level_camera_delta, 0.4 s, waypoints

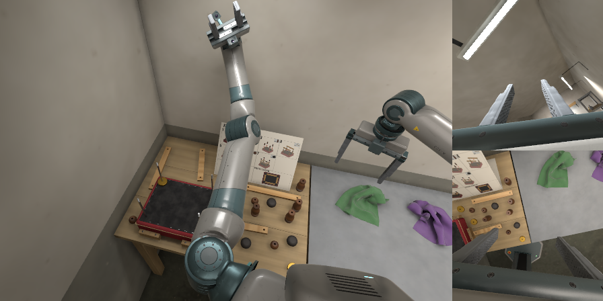R 450 661 488, 0 100 0, 82 0 -57, 128. L 2 279 700, -10 -67 -74, -90 38 -22, 60. Base. Camera 1176, 2 76 64, 100 -3 0

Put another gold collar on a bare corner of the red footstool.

R500500500 L596557520508435530500 B500500500
